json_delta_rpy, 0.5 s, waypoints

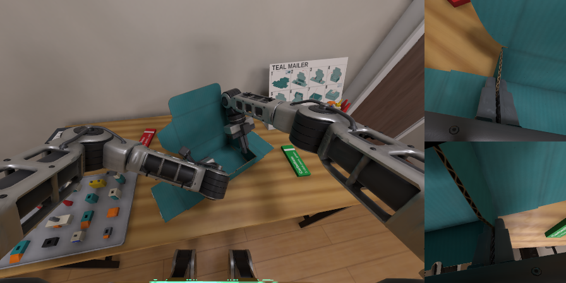R 478 -134 813, -46 -31 -83, 56 -83 0, 2. L 398 86 817, 63 43 -65, 56 -83 0, 2. Base. Head 0 48. Camera 119 1 1262, 67 0 -74, 0 -100 0

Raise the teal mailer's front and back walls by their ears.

{"right": {"position": {"x": -0.4, "y": -0.3, "z": -5.1}, "rotation": {"roll": 0.1, "pitch": 0.0, "yaw": -0.1}, "grip": 0.01}, "left": {"position": {"x": -7.6, "y": -6.0, "z": -8.8}, "rotation": {"roll": 6.6, "pitch": -9.2, "yaw": -0.7}, "grip": 0.00}, "base": {"forward": 0.1, "left": -0.1, "turn_left": 0.0}}
